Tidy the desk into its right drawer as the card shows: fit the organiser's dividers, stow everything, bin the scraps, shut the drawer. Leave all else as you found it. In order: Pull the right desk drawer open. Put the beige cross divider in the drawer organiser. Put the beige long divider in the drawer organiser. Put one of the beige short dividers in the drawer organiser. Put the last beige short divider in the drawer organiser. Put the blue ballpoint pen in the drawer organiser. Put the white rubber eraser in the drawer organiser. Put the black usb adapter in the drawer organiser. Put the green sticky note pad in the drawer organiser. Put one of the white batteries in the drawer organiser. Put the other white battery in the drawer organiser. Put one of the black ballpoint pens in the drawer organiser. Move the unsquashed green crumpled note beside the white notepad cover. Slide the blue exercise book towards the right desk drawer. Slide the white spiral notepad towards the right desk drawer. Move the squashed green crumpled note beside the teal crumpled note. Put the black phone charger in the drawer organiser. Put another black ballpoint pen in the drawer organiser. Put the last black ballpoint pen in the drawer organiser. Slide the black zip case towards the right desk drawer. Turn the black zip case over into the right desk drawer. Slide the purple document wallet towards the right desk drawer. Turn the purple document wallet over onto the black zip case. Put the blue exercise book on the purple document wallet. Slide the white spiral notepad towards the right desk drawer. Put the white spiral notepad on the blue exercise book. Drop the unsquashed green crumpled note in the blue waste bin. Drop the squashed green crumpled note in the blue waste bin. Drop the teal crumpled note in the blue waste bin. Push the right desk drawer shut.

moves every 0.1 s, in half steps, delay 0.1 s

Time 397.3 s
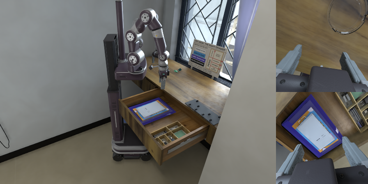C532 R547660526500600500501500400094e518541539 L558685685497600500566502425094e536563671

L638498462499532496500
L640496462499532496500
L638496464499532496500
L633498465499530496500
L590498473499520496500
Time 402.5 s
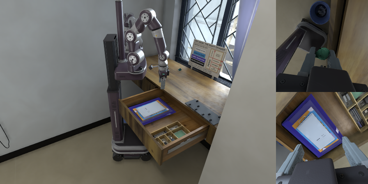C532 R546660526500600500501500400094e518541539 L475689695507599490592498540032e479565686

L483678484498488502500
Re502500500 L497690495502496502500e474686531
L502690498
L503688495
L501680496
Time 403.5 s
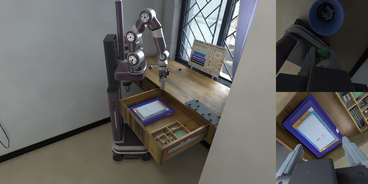C532 R546660527500600500501500400094e518541539 L470779691507599488587499550032e470653690

L503592497
L500550498
hold
hold
hold
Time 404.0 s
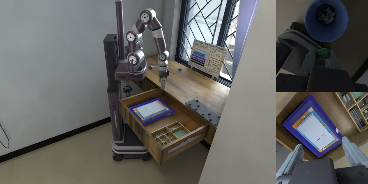C532 R546660526500600500501500400094e519541539 L470799690507599490587499550032e477675679

hold
L502500498
hold
L502500498
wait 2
L500498498500500500530
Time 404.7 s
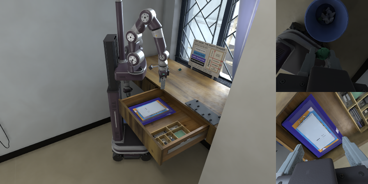C532 R546660526500600500501500400094e519541539 L470799690507599490587499550032e477675679

hold
hold
hold
L502498500500500500532
L500476500
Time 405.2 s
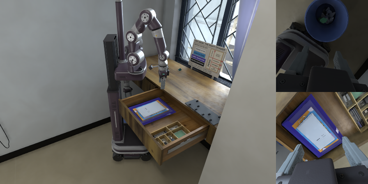C532 R546660526500600500501500400094e519541539 L470799690507599490587499550062e477675679

L500440500
L500414502
L500406500e467398556
Re496502501 L500392498e470388553
L500364498
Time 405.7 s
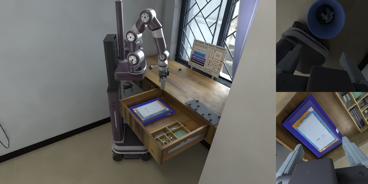C532 R546660526500600500501500400094e519540538 L470783690506599491587499550094e471657689

L500338498
L502322500
L504320499
L505312497
L503310497
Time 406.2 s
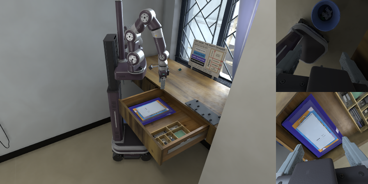C532 R546660527500600500501500400094e518541539 L470741691506599491587500550094e468615694

L502306498
L508316502497504497500
L533346524496522499500
L563392549498542500500
L589440568500560500500
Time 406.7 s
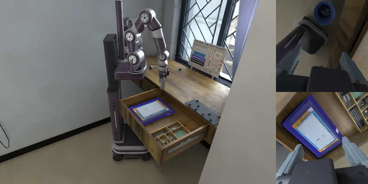C532 R546660526500600500501500400094e518541539 L472694692505599491589499545094e477569684

L607478572502570498500
L623494555502574498500
L632496532503576497500
L635496500503576495500
L634494479505572495500
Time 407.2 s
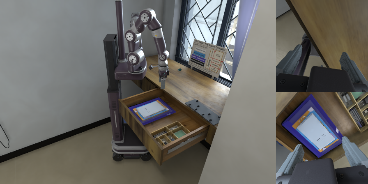C532 R546660527500600500501500400094e518541539 L501686707498600491599501484094e501564688

L630494462505572495500
L629496447503574495500
L622496440501570494500
L623496438501566494500
L629496449499558494500
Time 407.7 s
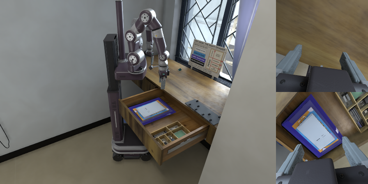C532 R547660526500600500501500400094e518541539 L535685697495600497569501427094e524563679

L632496462499546494500
L636498478499538494500
L639498485499532494500
L640498489497530495500
L640496489499530496500
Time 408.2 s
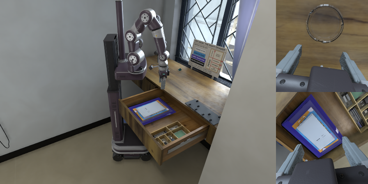C532 R547660526500600500501500400094e518541539 L570685688497600500533501406094e543567670

L640496489499530496500
L638498488499530496500
L640498489499530496500
L630496489501528494500
L582496492501518494500
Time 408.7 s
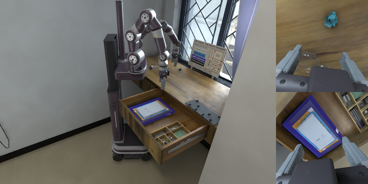C532 R547660526500600500501500400094e518541539 L607684685498600499507500400094e560580667

L530498495
hold
Le517482508
hold
Le517484508
